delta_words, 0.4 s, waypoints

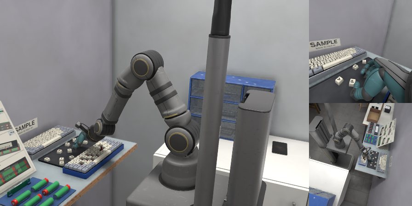R -308 607 1260, -68 73 -4, -6 0 100, 15, tips 14 20 91, 14 58 91, 5 36 63. Base. Camera 635, 1 31 95, 100 -4 0

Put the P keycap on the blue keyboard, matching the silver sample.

R left 17 down 14 near 3 ccw 13t499499500m500500499 B500500500
